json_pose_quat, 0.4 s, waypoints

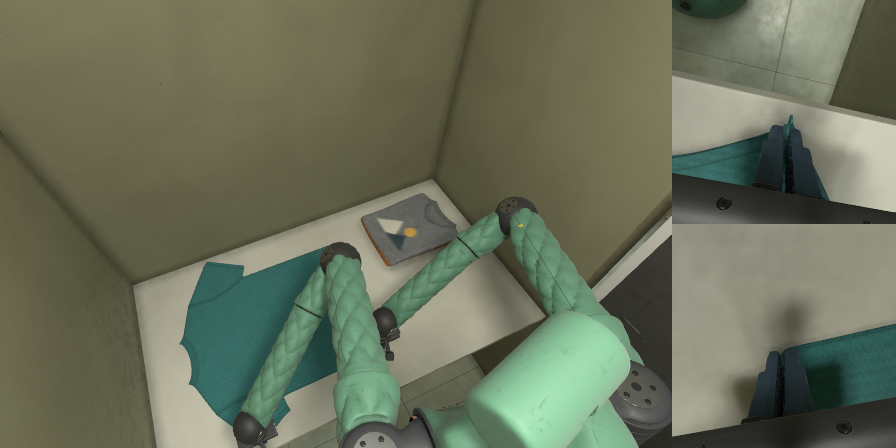R 491 71 15, 0 -1 -100, -18 98 -1, 4. L 292 514 15, 0 1 -100, -19 98 0, 5. Base. Camera 3 315 1404, 60 -12 -79, -23 -97 -2
{"right": {"position": [0.491, 0.071, 0.015], "rotation": [0.000, -0.092, 0.996, -0.004], "gripper": 0.004}, "left": {"position": [0.292, 0.514, 0.015], "rotation": [0.001, -0.093, 0.996, 0.002], "gripper": 0.005}, "base": [0.000, 0.000, 0.000]}

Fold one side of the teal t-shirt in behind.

{"right": {"position": [0.492, 0.072, 0.016], "rotation": [-0.003, -0.092, 0.996, 0.000], "gripper": 0.000}, "left": {"position": [0.292, 0.514, 0.020], "rotation": [-0.002, -0.093, 0.996, 0.000], "gripper": 0.000}}
